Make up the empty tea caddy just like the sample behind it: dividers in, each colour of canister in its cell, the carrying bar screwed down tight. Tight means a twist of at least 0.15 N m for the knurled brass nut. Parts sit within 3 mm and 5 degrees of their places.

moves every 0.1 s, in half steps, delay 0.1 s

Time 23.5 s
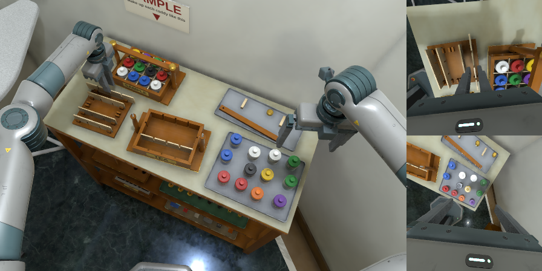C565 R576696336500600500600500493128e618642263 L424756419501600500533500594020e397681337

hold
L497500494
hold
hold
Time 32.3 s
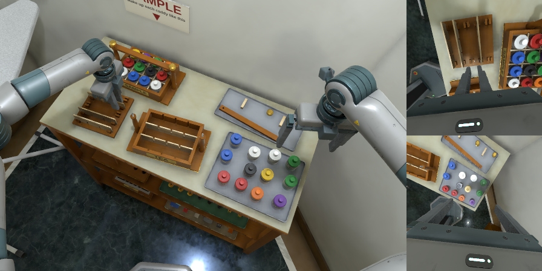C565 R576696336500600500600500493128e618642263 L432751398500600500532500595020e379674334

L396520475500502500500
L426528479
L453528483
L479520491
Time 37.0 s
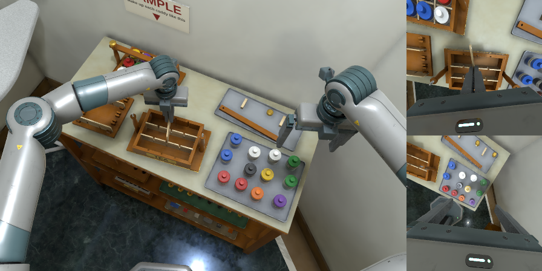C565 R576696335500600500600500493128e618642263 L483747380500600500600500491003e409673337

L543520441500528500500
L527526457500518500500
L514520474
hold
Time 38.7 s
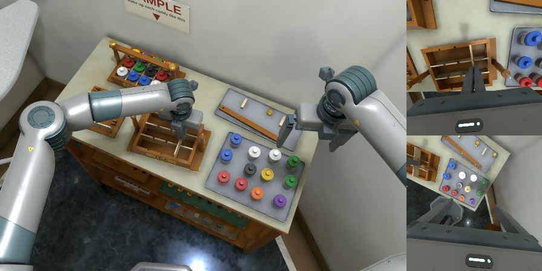C565 R576696336500600500600500493128e618642263 L492755369500600500596500471003e414678337

L499510499
L499510499
L499512499
L497512497
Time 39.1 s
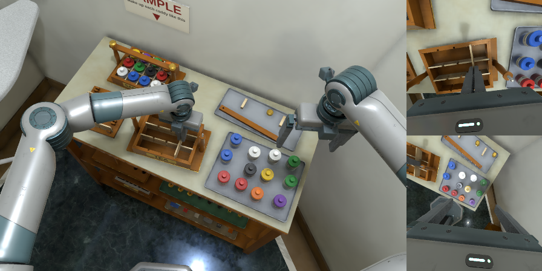C565 R576696336500600500600500493128e618642263 L493758369500600500596500471003e414679337

L497512497
L497512497
L499512499
L499512499
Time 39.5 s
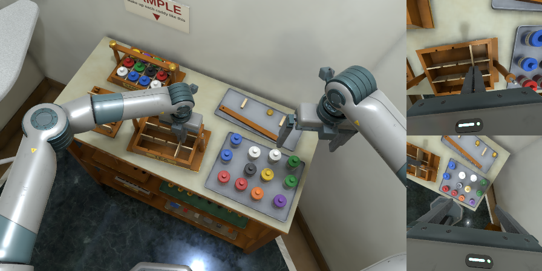C565 R576696336500600500600500493128e618642263 L492760369500600500596500471003e414680337

L499512499
L499512499
L497510497
L497508497
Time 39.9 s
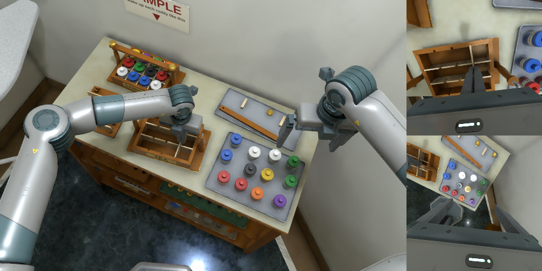C565 R576696336500600500600500493128e618642263 L492763369500600500596500471003e414682337

L497506497
hold
L499502499500500500514
hold
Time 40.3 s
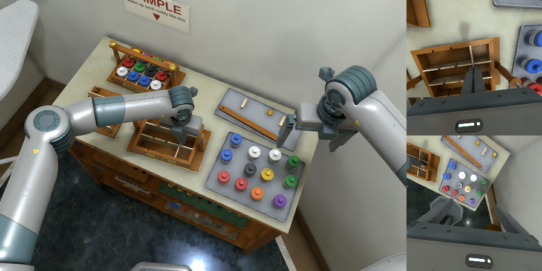C565 R576696336500600500600500493128e618642263 L492764369500600500596500471003e414683337

hold
hold
hold
hold
L496470496
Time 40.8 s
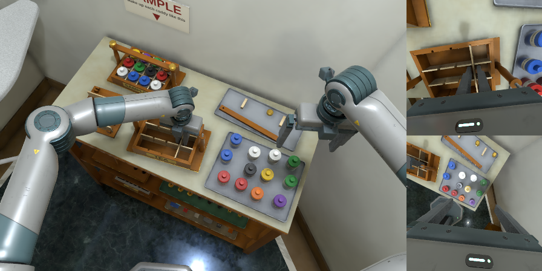C565 R576696336500600500600500493128e618642263 L492765369500600500596500471017e414683337

L489444495500496500503
L463432489500486500500
L433440483500472500500
L412460479500462500500e415468499
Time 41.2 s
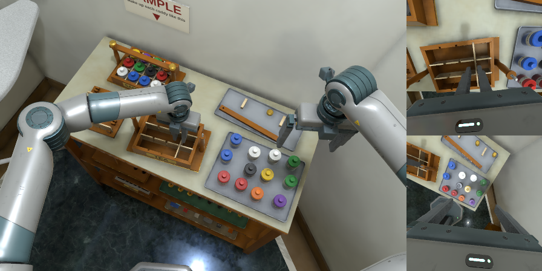C565 R576696336500600500600500493128e618642263 L489757368499600500597501475020e412679337

L406474479500456500500
L408486484499454499500
L411490486499454499500
L411494492499454499500
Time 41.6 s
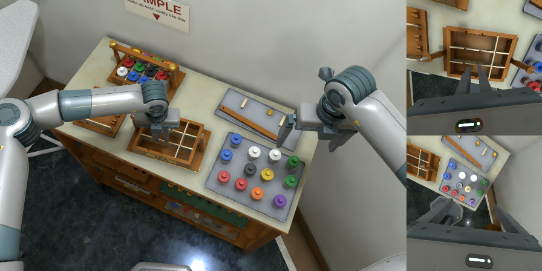C565 R576696336500600500600500493128e618642263 L474752365500600500600500500020e396674337

L411496495499452501500
L411496501499452501500
L414496503499452501500
L414496509500454500500
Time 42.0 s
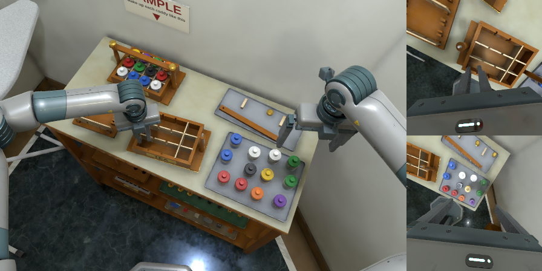C565 R576696335500600500600500493128e618642263 L459752365500600500596500528020e382673334

L414498512500454500500
L414498517500454500500e440492479
L416496519500454500500e447492480
L417496523500454500500
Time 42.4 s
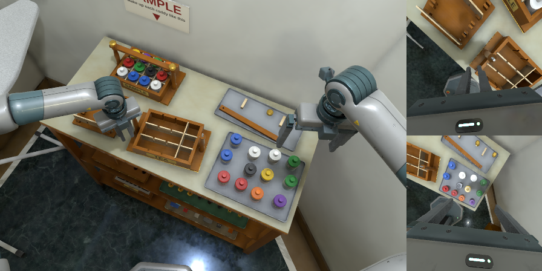C565 R576696336500600500600500493128e618642263 L445752367500600500584500554020e370673331

L419496527500452500500
L419498533500452500500
L419498536500452500500
L420500540500454500500
